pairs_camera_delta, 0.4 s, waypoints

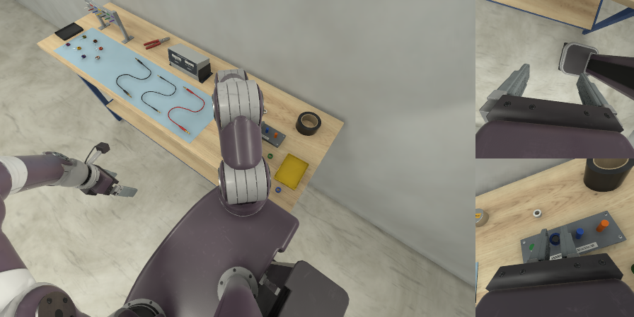R 105 -179 997, 57 -24 78, 69 65 -30, 24. L -385 85 678, 18 28 94, 83 48 -30, 94. Camera 879, 0 -44 -90

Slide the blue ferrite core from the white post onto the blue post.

R: position x=+17 y=+23 z=-31 rotation rx=+0.3 ry=+2.0 rz=+3.9 grip=-24 | L: position x=+0 y=+0 z=+0 rotation rx=+0.1 ry=+0.0 rz=+0.0
